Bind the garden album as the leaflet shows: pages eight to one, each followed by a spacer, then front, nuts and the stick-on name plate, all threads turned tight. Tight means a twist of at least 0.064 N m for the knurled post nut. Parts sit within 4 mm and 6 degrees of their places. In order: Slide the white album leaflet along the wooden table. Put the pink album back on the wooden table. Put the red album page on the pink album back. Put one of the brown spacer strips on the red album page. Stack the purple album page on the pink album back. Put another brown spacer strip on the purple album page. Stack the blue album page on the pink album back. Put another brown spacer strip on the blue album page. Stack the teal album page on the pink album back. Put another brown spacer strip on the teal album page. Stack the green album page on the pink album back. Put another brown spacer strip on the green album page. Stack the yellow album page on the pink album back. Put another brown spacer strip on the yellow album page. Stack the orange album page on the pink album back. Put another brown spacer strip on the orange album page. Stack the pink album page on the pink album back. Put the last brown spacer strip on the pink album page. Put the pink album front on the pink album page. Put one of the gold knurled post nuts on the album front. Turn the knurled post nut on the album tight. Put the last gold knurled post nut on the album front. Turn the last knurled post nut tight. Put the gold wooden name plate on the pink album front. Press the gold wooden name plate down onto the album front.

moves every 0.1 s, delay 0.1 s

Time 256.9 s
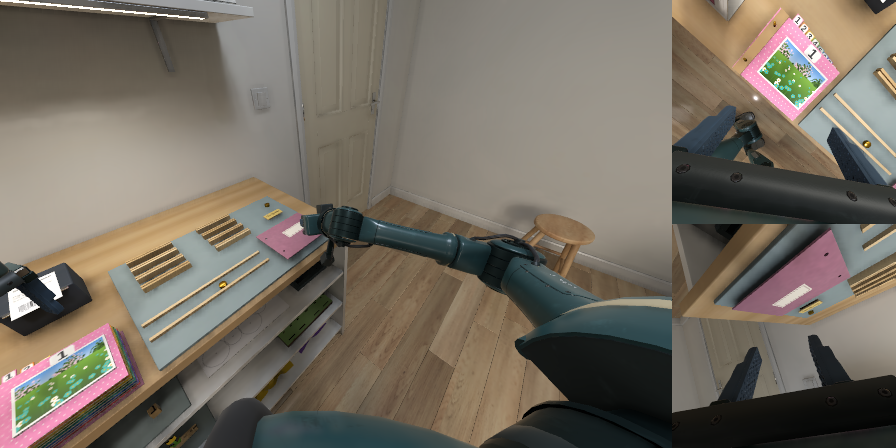C538 R484594380458549577409478465056e579573316 L393575282484599504519500598108e368520213

R506502506495503515500e510509491
R504501506495503514500e500534481
R507502507495503516500e493550471
R513506511492505522500e500540471
R517508515488505528500e509520478
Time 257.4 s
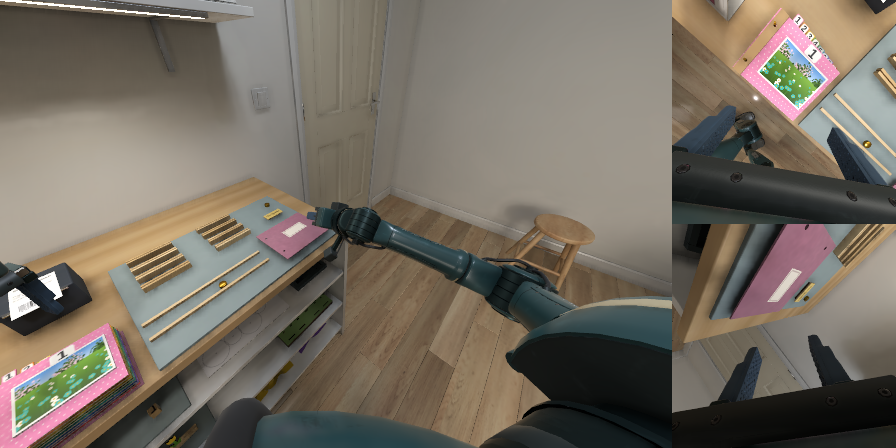C538 R488594383450543575417452473056e581584309 L393575282484599504519500598108e368520213

R516508515485503532500e513507486
R515510514483502532500e514500491
R513511513482501531500
R510511512483500529500
R506510510487499521500e510484507
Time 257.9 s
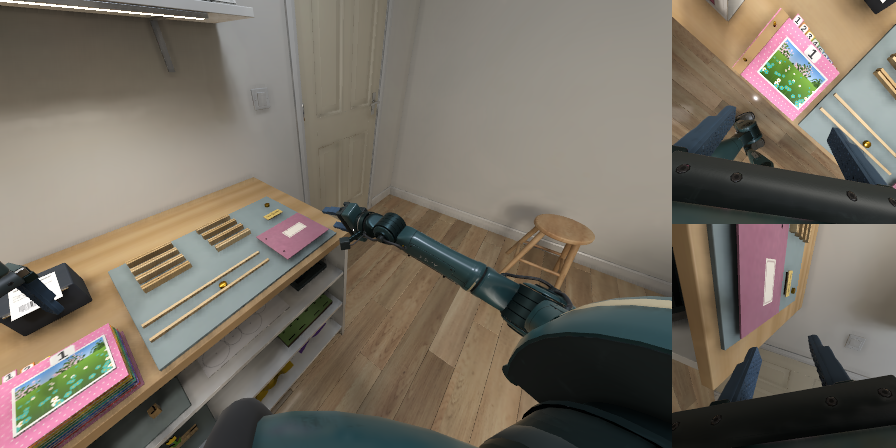C538 R496600391430529565461408499056e587587302 L393575282484599504519500598108e368521213

R502508508493499513500e507482511
R497508504495499509500e505478514
R500509505495500507500e504475515
R503509508495501506500e498491507
R503511508495501506500e491515495
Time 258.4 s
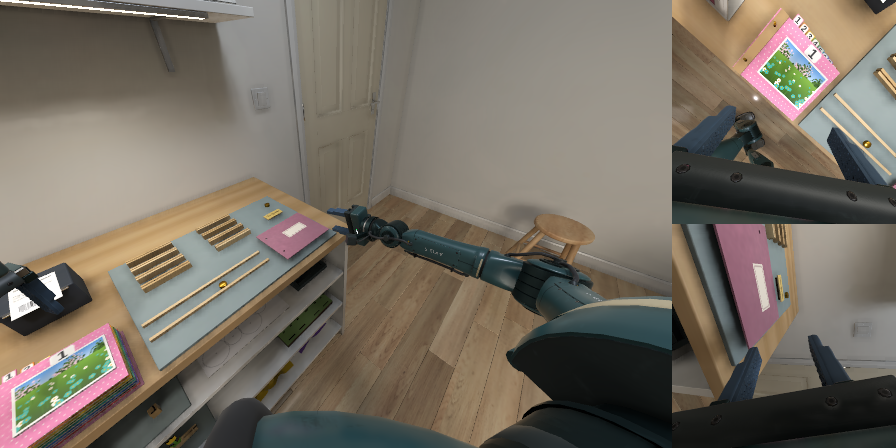C538 R497605395426523563478403509056e590578308 L393575282484599504519500598108e368520213

R496515505496499506500e482531489
R493518506498499504500
R493515505
R497507502
hold
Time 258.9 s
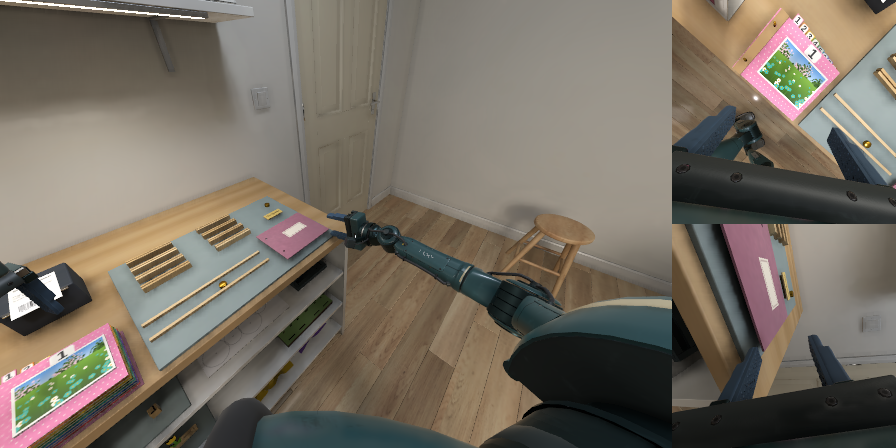C538 R494611398424521561483402513056e581589304 L393575282484599503519500598108e368520213

hold
R500501500
R498501501
R497501501500501501500
R496501501
